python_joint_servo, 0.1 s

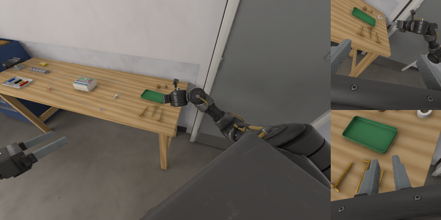R joints 22 37 -12 110 -50 -72 -90, 610 -397 138, 74 -23 -63, -31 -95 -2, 22. L joints 38 49 -27 129 -49 -1 -80, 485 126 316, 35 -90 -27, -81 -44 39, 110. Torso joints 777. Camera 117 -45 672, 57 -38 -73, -55 -83 0
right.servo_j([0.382, 0.645, -0.214, 1.922, -0.873, -1.264, -1.579])
right.gripper.move(0.022)
left.servo_j([0.659, 0.848, -0.473, 2.251, -0.863, -0.025, -1.392])
left.gripper.move(0.110)
torso.move(0.777)

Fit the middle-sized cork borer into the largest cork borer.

right.servo_j([0.525, 0.351, -0.178, 1.721, -1.014, -1.615, -1.445])
left.servo_j([0.658, 0.848, -0.473, 2.252, -0.862, -0.023, -1.392])
